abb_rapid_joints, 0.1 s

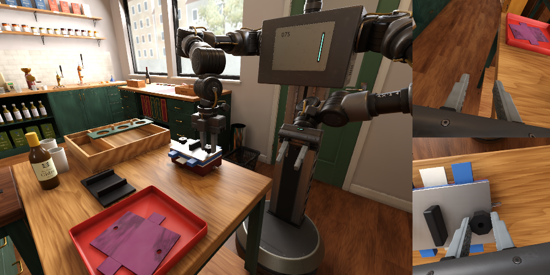R joints 90 13 -108 81 -73 3 151, 560 -121 93, 0 0 -100, -13 99 0, 30. L joints 68 30 -113 125 -2 -95 -68, 512 138 110, 84 3 -54, 3 -100 0, 38. Torso joints 870. Camera 1011 280 382, -68 -62 -38, -67 74 -2
T_ROB_R: MoveAbsJ [90.0,12.8,-107.6,81.3,-72.6,2.7,151.3], vmax, fine, tool0;
T_ROB_R: g_MoveTo 30.5;
T_ROB_L: MoveAbsJ [68.3,29.8,-112.5,125.0,-2.0,-95.1,-67.7], vmax, fine, tool0;
T_ROB_L: g_MoveTo 38.4;
Set_torso [870.4];

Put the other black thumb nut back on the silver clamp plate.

T_ROB_R: MoveAbsJ [90.0,12.9,-107.5,81.6,-72.6,2.6,151.4], vmax, fine, tool0;
T_ROB_R: g_MoveTo 40.5;
